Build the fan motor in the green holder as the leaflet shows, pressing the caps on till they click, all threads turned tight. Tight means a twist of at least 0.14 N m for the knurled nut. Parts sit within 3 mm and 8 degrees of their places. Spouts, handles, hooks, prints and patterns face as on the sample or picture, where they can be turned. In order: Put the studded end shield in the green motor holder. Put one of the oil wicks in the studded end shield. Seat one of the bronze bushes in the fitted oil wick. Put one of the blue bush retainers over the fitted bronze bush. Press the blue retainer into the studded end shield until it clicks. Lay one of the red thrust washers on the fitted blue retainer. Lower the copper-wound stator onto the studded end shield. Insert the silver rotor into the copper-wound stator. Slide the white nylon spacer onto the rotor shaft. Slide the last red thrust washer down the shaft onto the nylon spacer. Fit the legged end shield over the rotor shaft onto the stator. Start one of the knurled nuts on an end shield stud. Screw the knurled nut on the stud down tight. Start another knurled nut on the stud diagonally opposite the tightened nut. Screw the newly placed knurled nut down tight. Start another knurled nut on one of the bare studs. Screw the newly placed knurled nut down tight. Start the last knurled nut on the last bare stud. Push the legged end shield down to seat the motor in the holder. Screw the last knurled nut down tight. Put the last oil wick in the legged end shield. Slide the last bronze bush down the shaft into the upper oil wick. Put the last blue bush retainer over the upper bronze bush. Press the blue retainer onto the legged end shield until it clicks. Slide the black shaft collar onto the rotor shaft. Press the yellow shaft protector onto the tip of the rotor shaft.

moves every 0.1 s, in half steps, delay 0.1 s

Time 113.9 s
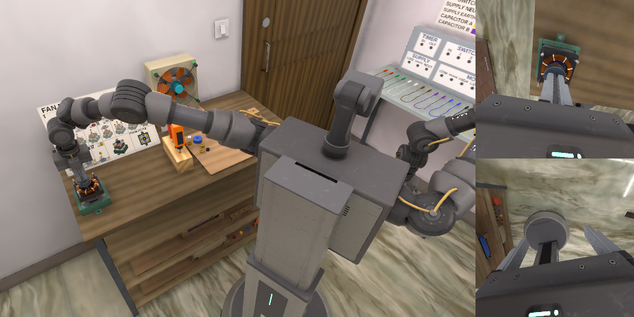C542 R645718435500600500581500442110e682602419 L363707444499600501584500554008e428618436

L500500500499500498500
L500498500
L500496500
L503492501
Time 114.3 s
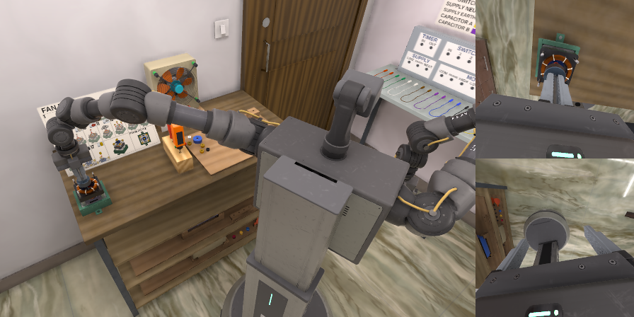C542 R645718435500600500581500442110e682602419 L363707445500600501584499554008e428618436

L503490501
L504488503
L504492503
L504496503500502500500
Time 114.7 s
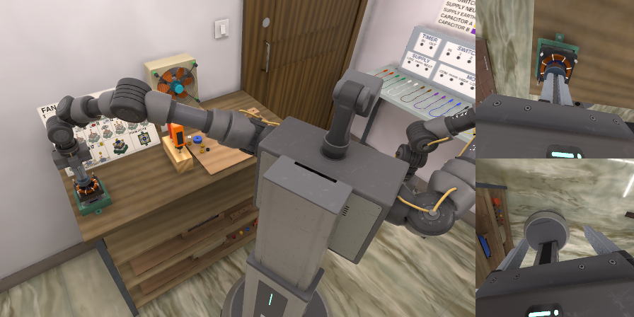C542 R645718435500600500581500442110e682602419 L363705445500600501584499554008e429617436

hold
hold
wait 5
L502496499498500501500
L501496497496500500500
